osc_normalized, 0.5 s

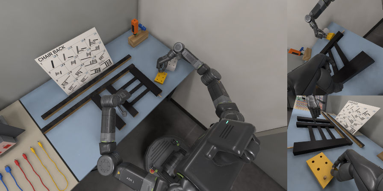R 588 -351 36, -24 25 -94, 71 71 0, 0, tips 15 37 124, 16 55 126, 6 44 71, -10 40 63, -21 39 57. L 587 36 62, 18 -1 -98, 1 100 0, 40, tips 15 -9 124, 15 -85 125, 6 -44 75, -10 -40 67, -21 -39 60. Base. Camera 278 245 930, 26 -35 -90, -71 -70 7

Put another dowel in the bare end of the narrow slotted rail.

[-0.001, -0.002, 0.056, 0.000, 0.000, 0.000, 1.00, 0.000, 0.000, 0.000, 0.000, 0.000, 0.000, 0.000, 0.000, -0.022, 0.001, 0.002, -0.024, 0.001, 0.002, -0.024, 0.000, 0.000, 0.000, 0.000, 0.000, 0.000, 0.17, 0.000, 0.000, 0.000, 0.000, 0.000, 0.000, 0.000, 0.000, 0.000, 0.000, 0.000, 0.000, 0.000, 0.000, 0.000, 0.000, 0.000, 0.000]
